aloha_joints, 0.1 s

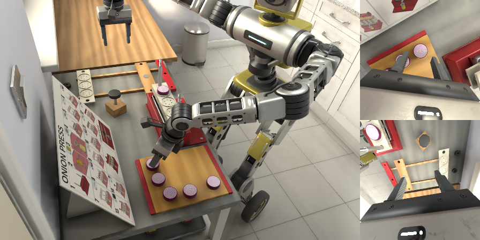R joints 123 59 -107 85 -74 103 -41, 456 -366 272, 0 0 -100, 92 -40 0, 72. L joints 94 13 -110 62 -70 56 -21, 583 22 71, 15 -31 -94, -90 -44 0, 58. Torso joints 371. Base. Camera 990 495 801, -54 -51 -67, -73 68 6
[1.638, 0.234, -1.922, 1.077, -1.220, 0.981, -0.372, 0.53, 2.146, 1.034, -1.867, 1.489, -1.299, 1.794, -0.717, 0.66, 0.371, 0.000, 0.000, 0.000]

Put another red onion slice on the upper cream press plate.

[1.584, 0.194, -1.928, 1.022, -1.238, 0.948, -0.374, 0.53, 2.145, 1.035, -1.868, 1.490, -1.299, 1.793, -0.718, 0.66, 0.371, 0.000, 0.000, 0.001]
